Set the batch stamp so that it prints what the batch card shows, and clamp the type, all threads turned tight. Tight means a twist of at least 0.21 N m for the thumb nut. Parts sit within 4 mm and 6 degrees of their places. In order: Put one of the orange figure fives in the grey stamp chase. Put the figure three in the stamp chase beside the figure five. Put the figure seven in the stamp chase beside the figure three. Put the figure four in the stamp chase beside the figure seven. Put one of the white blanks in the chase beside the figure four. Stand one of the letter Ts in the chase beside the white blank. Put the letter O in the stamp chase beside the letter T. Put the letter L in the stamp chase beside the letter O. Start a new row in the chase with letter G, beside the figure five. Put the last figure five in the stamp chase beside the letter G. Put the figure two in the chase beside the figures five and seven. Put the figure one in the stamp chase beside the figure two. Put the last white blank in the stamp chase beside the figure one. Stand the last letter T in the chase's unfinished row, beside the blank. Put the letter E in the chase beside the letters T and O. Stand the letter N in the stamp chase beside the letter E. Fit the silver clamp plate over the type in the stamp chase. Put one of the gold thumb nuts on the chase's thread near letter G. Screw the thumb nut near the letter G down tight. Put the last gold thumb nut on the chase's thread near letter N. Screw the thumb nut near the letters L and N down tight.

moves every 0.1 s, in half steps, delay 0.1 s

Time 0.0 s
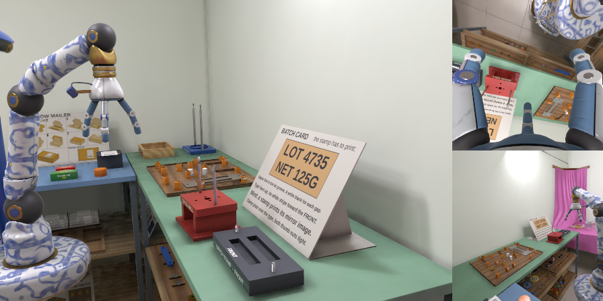C510 R422532509500600501484499599142t500418647i571541647m429541647e355509532

hold
R500498500
R500490500e500492500
R500482500e500482500
R500474500e498472500
R500468500e498466500
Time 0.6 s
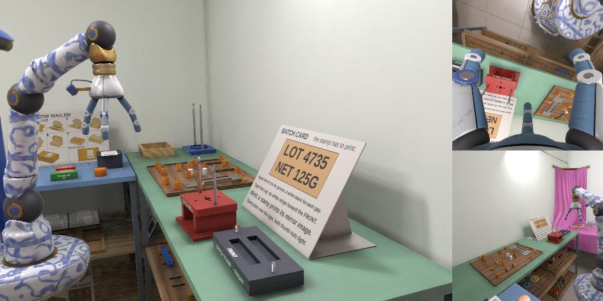C510 R422530509500600501484500599142t500418647i571541647m429541647e355507532

R500460500e500462500
R500452500e504460501
R500448500e506460499
R500454500e504460501
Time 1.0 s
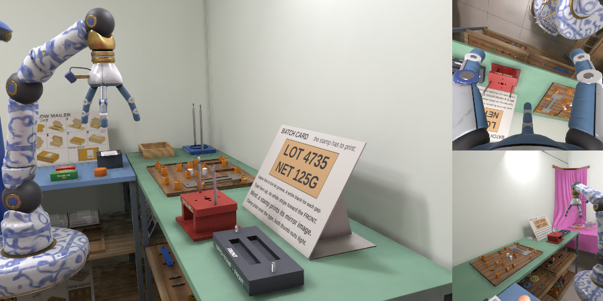C510 R422521509500600500484500599142t500418647i571541647m429541647e356499532

R500458500e502460500
R500462500e500460500
R500460498e500460500
R500458500e500458500
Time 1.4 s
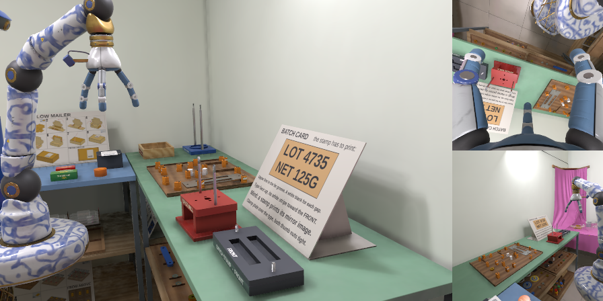C510 R422511508500600501484499599142t500418647i571541647m429541647e356489532

R500460500e498458500
R500460500e500458500
R500460500e500458500
R500458500e500458500
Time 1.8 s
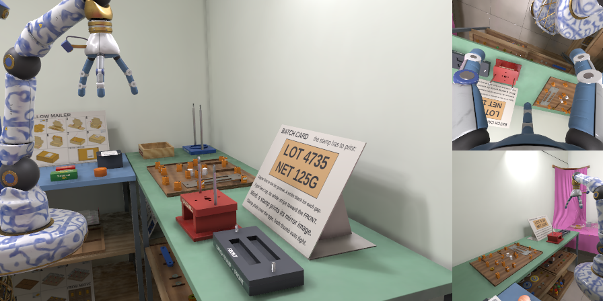C510 R422502509500600501484499599142t500418647i571541647m429541647e356479532

R500458500e500458500
R500456500e502458500
R500458500e500458500
R500458500e500458500
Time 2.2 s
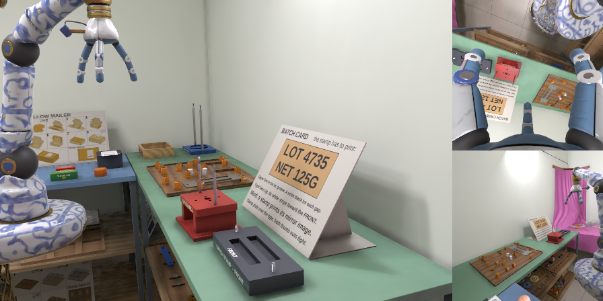C510 R422492508500600501484500599142t500418647i571541647m429541647e356470532

R500460500e500458500
R500458500e500458500
R500458500e500458500
R500458500e500458500
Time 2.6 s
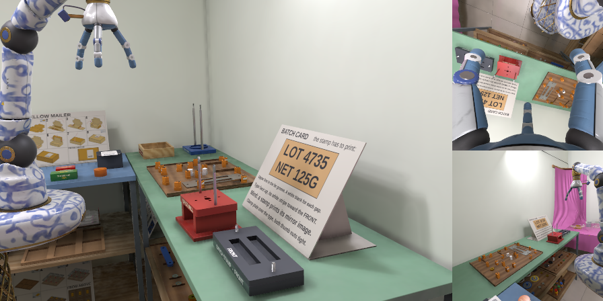C510 R422485508500600501484499599142t500418647i571541647m429541647e356463532

R500458500e500458500
R500458500e500458500
R500460500e500458500
R500460500e500458500
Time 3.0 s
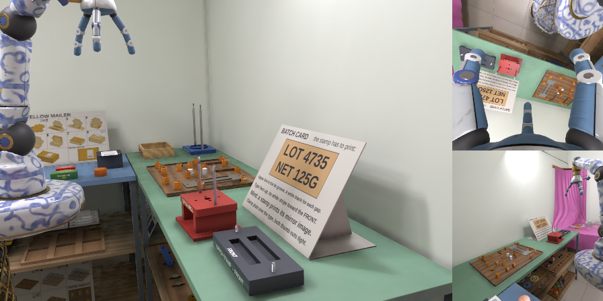C510 R422474508500600501484499599142t500418647i571541647m429541647e356452532

R500458500e500458500
R500458500e500458498
R500460500e500460500
R500462500e498460500
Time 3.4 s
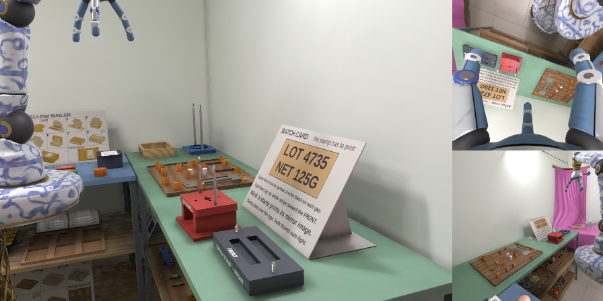C510 R422465508500600501484499599142t500418647i571541647m429541647e356443532

R500470500e494458501
R500480498e492466501
R500488500e496482499
hold
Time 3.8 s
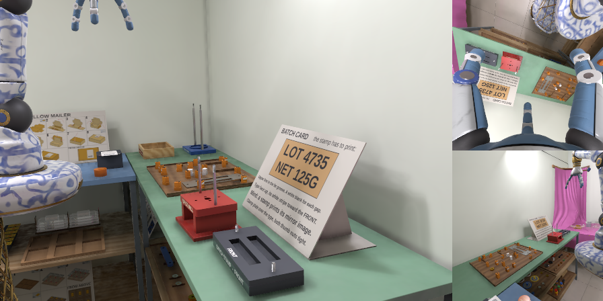C510 R422460508500600501484499599142t500418647i571541647m429541647e355436532

hold
hold
B503500502
R500498500 B510500505
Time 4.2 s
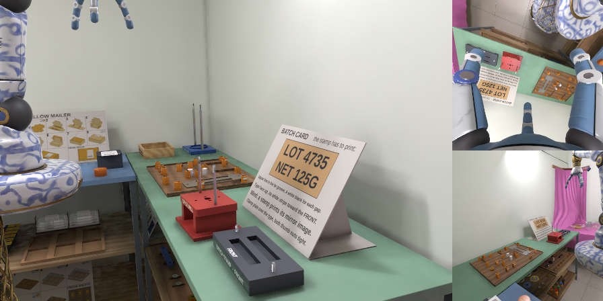C510 R422460508500600501484499599142t500418647i571541647m429541647e355436532

B518500508
B525501512
B531501515
B536501518
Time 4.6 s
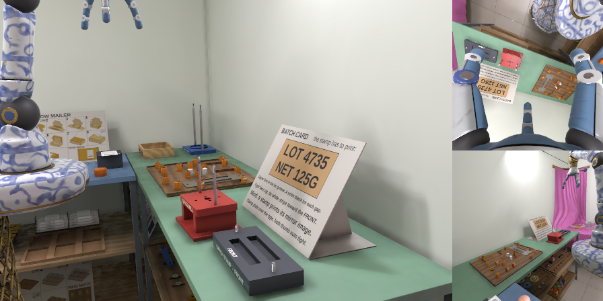C510 R430460512500600501482499598142t500418647i571541647m429541647e362436534

B540501520
B543502521
B544502522
B542501521
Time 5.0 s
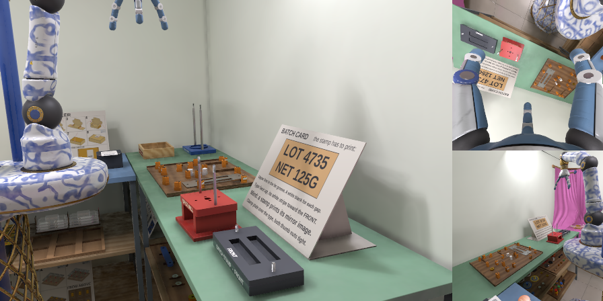C510 R447460521500600501476499597142t500418647i571541647m429541647e379436539

B540501519
B536501518
B531501515
B524501512
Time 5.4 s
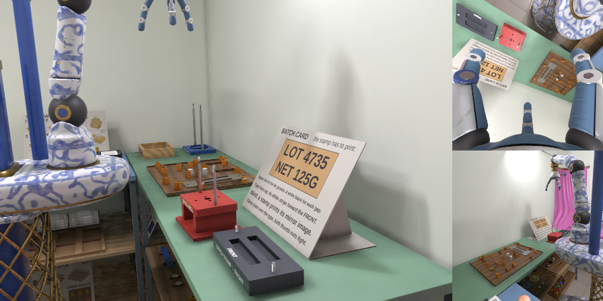C510 R465460532500600501470499596142t500418647i571541647m429541647e395436546

B517500508
B509500504
hold
hold
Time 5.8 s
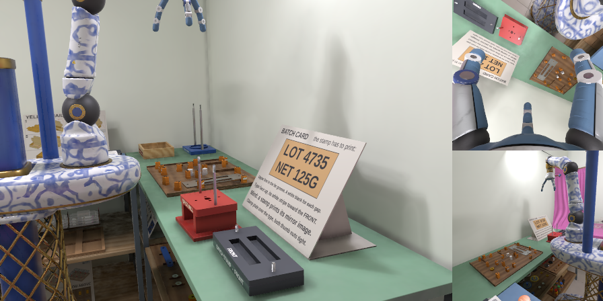C510 R473460537500600501468499595142t500418647i571541647m429541647e402436549

hold
hold
hold
hold
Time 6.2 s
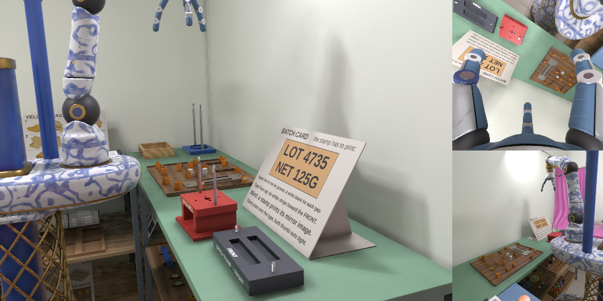C510 R472460537500600501468499595142t500418647i571541647m429541647e402436549

R497512514500504500500t500503500i497498500m503499500
R495528534500508500500t500509500i493496500m507496500
R489548556500512500500t500512500i490494500m510494500
R485564573500516500500t500510500i491495500m509494500
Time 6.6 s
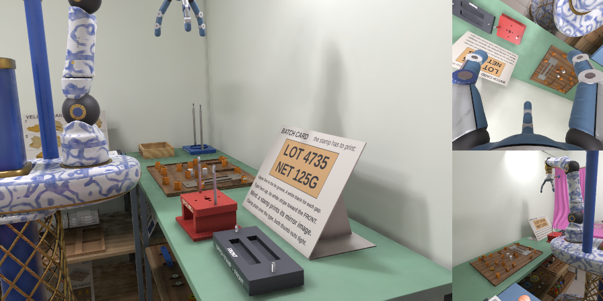C510 R472464542500600500472500596136t500424647i565538647m435538647e400436549

R483572585500520500500t500507500i491495500m509495500
R483576592501520498500t500506500i491495500m509495500
R485580594501520498500t500505500i491495500m509495500
R483580593502522501500t500506500i491495500m509495500
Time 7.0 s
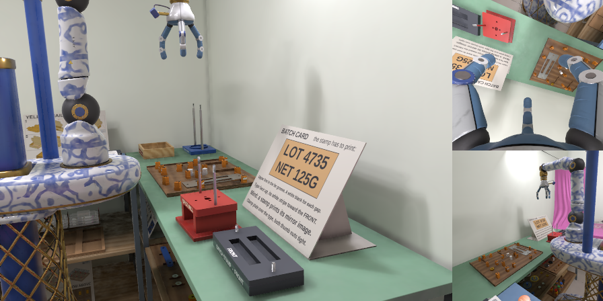C510 R468483563500600500488500599108t500436647i553531647m447530647e389435549

R483578593502522501500t500507500i491495500m509495500
R483580593503520499500t500508500i491494500m509494500
R483580593503520499500t500508500i490494500m510494500
R485580594503522499500t500508500i490494500m510494500
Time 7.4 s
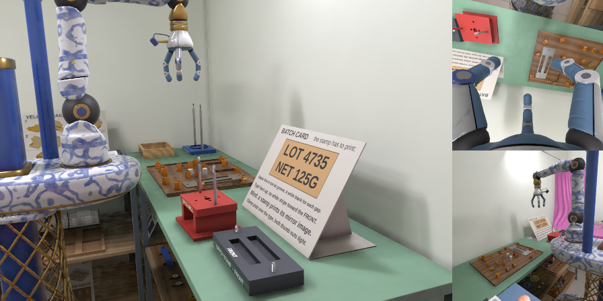C510 R464500584500600500504500600086t500445647i542524647m458524647e389435551

R485580594502522501500t500508500i490494500m510494500
R485580594502520501500t500508500i489494500m511494500
R485580594503520499500t500510500i489494500m511494500
R483580593503522499500t500512499i489494499m511494499
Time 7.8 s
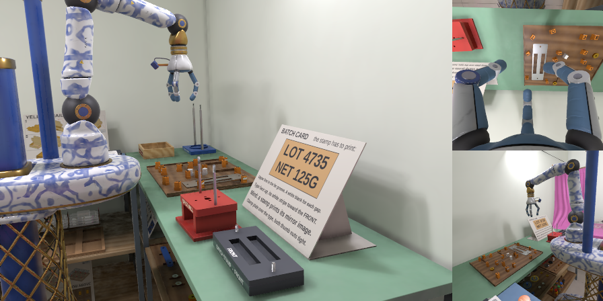C510 R461516601500600499518501598064t500453647i531518647m469518647e395436555

R483580593503522499500t500512499i495497499m505497499
R485580594503522499500t500513500i495497500m505497500
R485580594503522499500t500512500
R486580595503520499500t500504498i491495497m509495497
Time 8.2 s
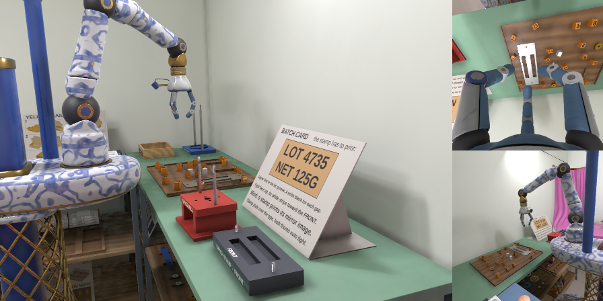C510 R457533622500600499535501594041t500469647i523513647m477513647e406438564

R486580597504520501500t500501500i499500500m501500500
R484580596504522501500t500502500
R485580594503522499500t500503501
R485580594503520499500
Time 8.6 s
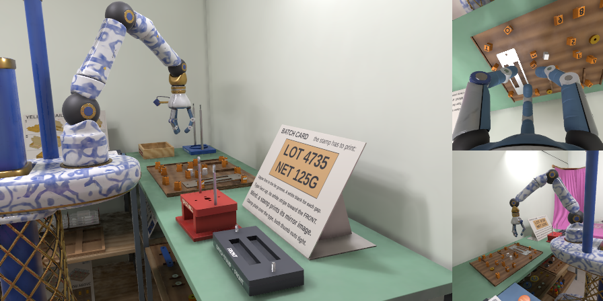C510 R453551642499600499549501587034t500473646i521512646m479512646e417446580

R486582595503522499500i501500500m499500500
R486582595503522499500
R486582595503522499500
R487580593503520499500
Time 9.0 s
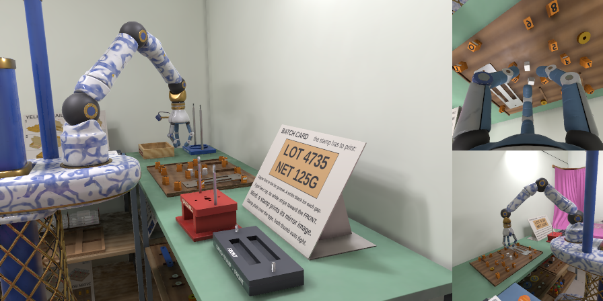C510 R449571665499600499564501577035t500475646i522513647m478513647e423463603

R488572585503518499500
R490562571503516499500
R494544549503512499500
R497528533503508499500
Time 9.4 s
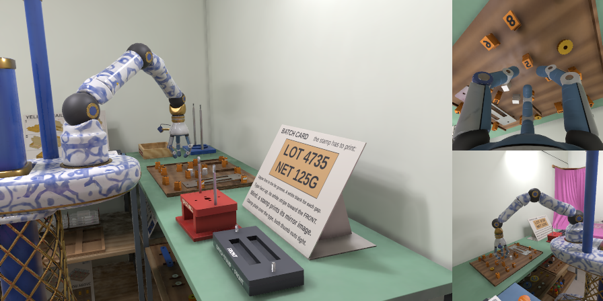C510 R446583679499600499572501569035t500475646i522513647m478513647e422476614

R500514517
hold
hold
hold
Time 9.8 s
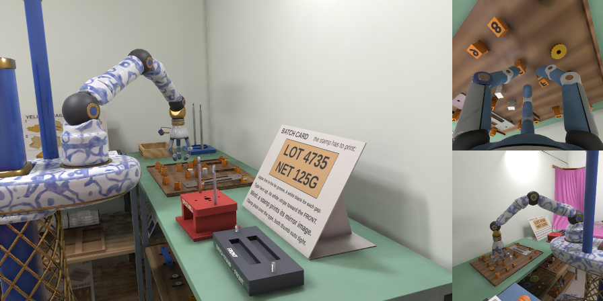C510 R446586682500600500574500567035t500475646i522513647m478513647e422481617

hold
hold
R502498501
hold
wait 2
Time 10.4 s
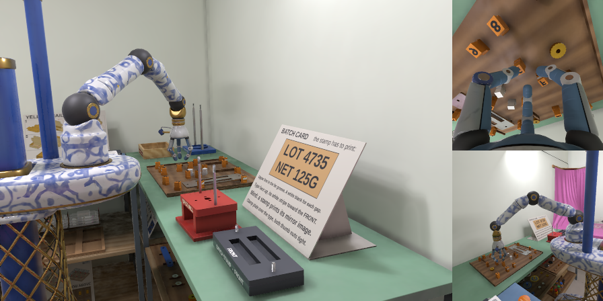C510 R446586682500600500574500567035t500475646i522513647m478513647e422481617

R494506492
R491516484501498498500
R492524487
R496528494
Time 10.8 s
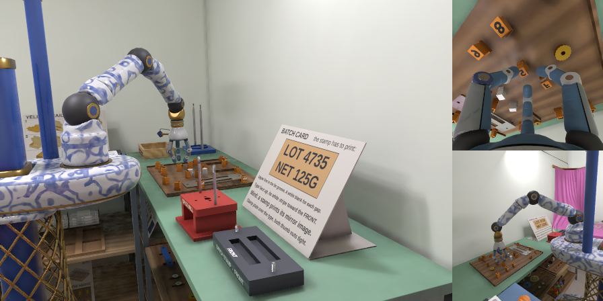C510 R445588680501600500573500568035t500475646i522513647m478513647e422480617

R500530500
R500526500
R500514500
R500504500
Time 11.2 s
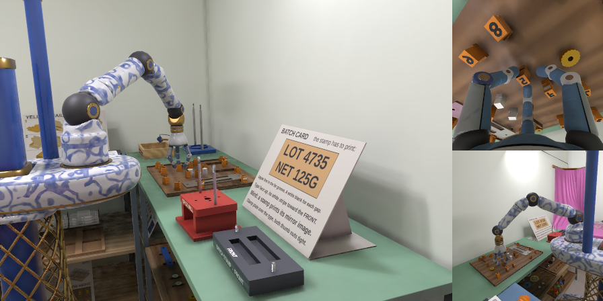C510 R445594680501600500573500568035t500475646i522513647m478513647e422483618

hold
Rt500502500i497499500m503499500
Rt500508500i493496500m507496500
Rt500511500i490494500m510494500
Rt500512500i489494500m511494500
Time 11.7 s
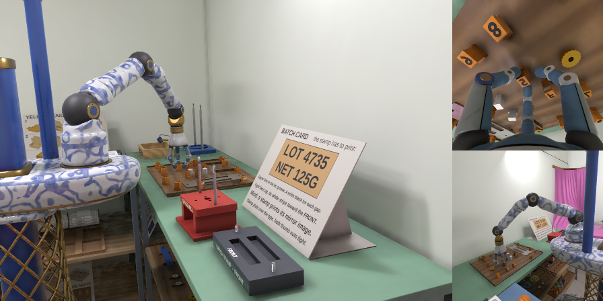C510 R445594680501600500573499568023t500481647i517510647m483510647e422483618

Rt500500499i498499498m502498498
Rt500502497i497498497m506494495
Rt500506495i495497495m509491492
Rm508492494
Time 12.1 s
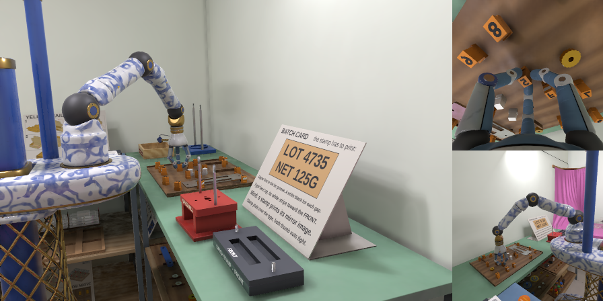C510 R445594680501600500573499568018t500481647i512507645m485510646e422483618

Rt500510496i495497497m508492496
Rm507491496
hold
Rt500507497i499499499m505491496
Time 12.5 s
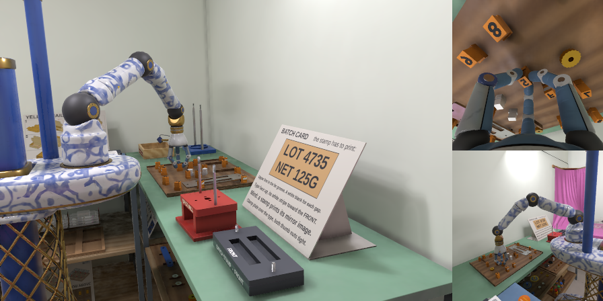C510 R445594680501600500573499568015t500482646i509505643m486511646e422483618

Rt500506498i501500501m503492498
R500496500
R500480500
R501462498i499499499m505492496
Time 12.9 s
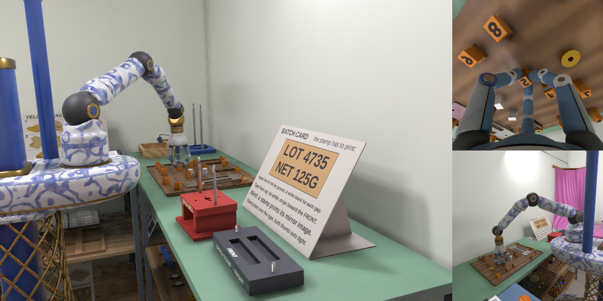C510 R445592680501600500573499568016t500482646i510506644m484510647e422482618

R501450496
R503448491500504500500
R511460468500514500500t500507497i499499499m506491496
R520474441500524500500
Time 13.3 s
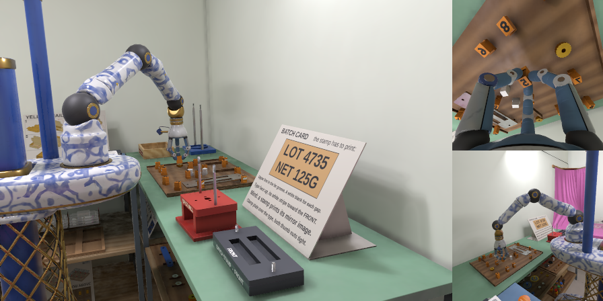C510 R446583677501600501576499564016t500482646i509505643m485510646e421474613

R528482419502534501500
R536482402502542501500i499500500
R538482395502546501500t500508497i498499500m506490496
R540482395500546500500t500509496i497498499m508489495
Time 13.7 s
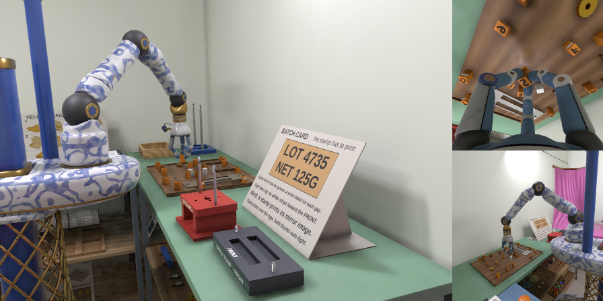C510 R453579657501600503592498539016t500482646i509505643m484510646e422462602

R540482395500544500500
R542482396500544500500
R541482398500546500500
R543482399502546501500
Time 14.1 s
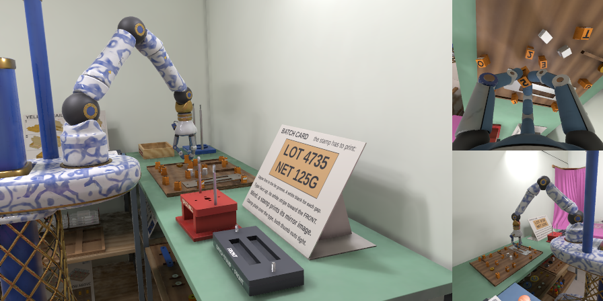C510 R461575637502600503599497510015t500482646i508505643m484509646e422456594

R543482399502544501500
R546482397502544501500
R546482397500546500500
R547482400502546501500
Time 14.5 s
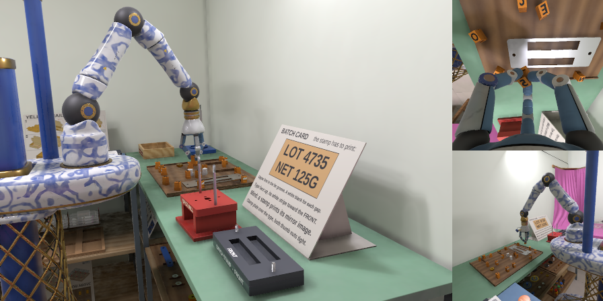C510 R472571612504600505596498472015t500482646i508504643m484509646e423449580

R547482400502544501500
R548484398502544501500
R547484400502544501500
R547482400502544501500
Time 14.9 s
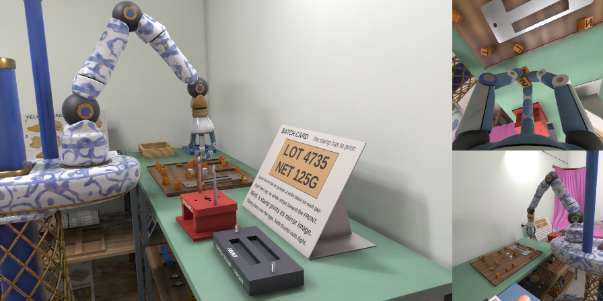C510 R481568593505600506584499445014t500482646i508504643m484509646e424447573

R547482400502546501500
R548482398502546501500
R548484398504544501500i499500499m507488495
R547484400504544501500
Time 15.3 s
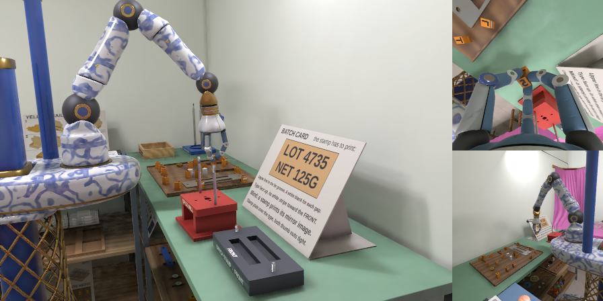C510 R493564568506600507557502418015t500482646i507504643m484509646e429447564

R545484399504544501500
R543482399504546501500
R540482395504546501500
R538482395502544501500
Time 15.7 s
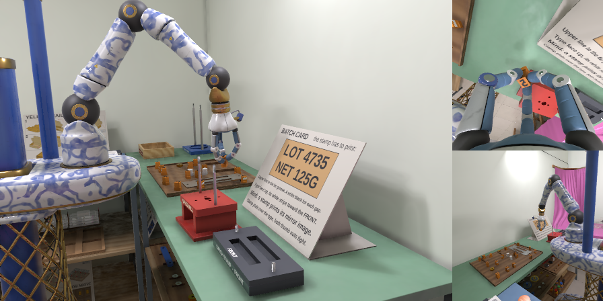C510 R503560546507599508526506404015t500482646i507504642m483509647e435450558

R536484396504544501500
R534484395504546501500
R531484392504546501500
R527482391504544501500i500499500m509490494
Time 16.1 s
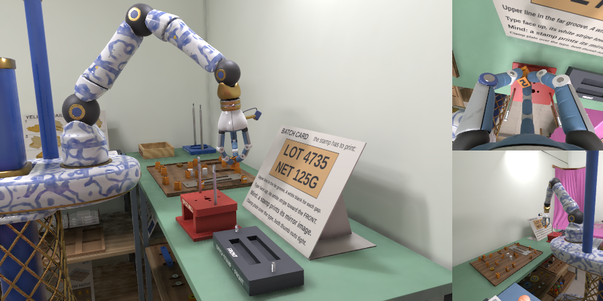C510 R509557526508599509496509400015t500482646i507504642m483509647e440453552

R523484391504544501500
R519490390506544502500
R514506391506544502500
R512522390504544501500
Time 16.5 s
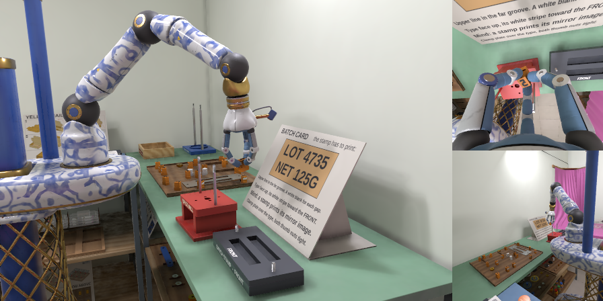C510 R515554499509599511460513409015t500482646i508504643m483509647e449463539

R509538395504542501500
R503548399504540501500
R502550410504534501500
R501544424502528501500
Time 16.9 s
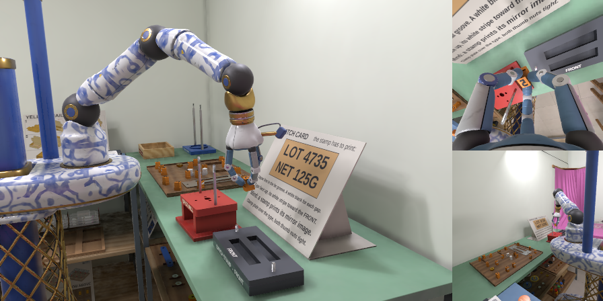C510 R516562480509599511437515424015t500482646i508504643m483509647e455472529

R502530446502522501500
R501520466501514498500
R500510483501506498500i501500501
hold
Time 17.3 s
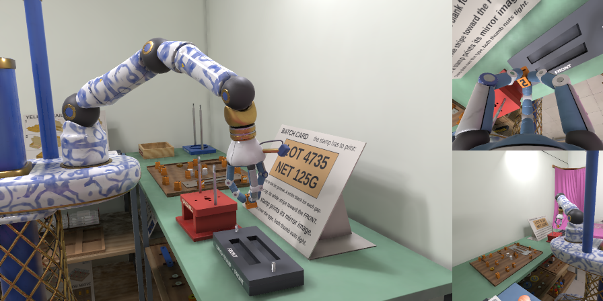C510 R516569469511599512427516433015t500482646i508504643m483509647e457482520

R500500500498500499500i497499499m509490495
hold
hold
R501512498i500500499
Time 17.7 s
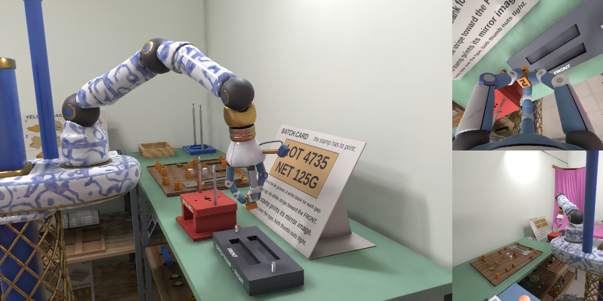C510 R516569469511599511427516434014t500482646i507504643m483509647e457482519

R501526498
R501538498501500498500
R501544498
R501538498501500498500
